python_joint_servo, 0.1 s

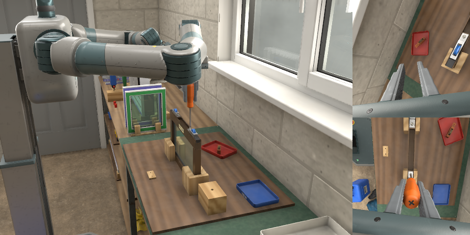R joints 89 43 -80 116 -87 97 -10, 545 -194 377, 1 3 -100, 99 -13 1, 27. L joints 77 36 -77 127 -127 90 25, 610 102 354, 53 -14 -83, -75 -52 -40, 30. Torso joints 835. Base. Camera 122 -1388 782, 27 89 -36, 95 -30 -1
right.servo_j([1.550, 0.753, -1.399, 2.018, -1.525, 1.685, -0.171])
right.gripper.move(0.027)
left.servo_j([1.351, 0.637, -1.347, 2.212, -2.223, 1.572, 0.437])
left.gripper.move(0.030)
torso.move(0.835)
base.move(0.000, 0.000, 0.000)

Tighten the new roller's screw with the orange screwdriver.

right.servo_j([1.536, 0.748, -1.381, 2.001, -1.512, 1.701, -0.774])
right.gripper.move(0.000)
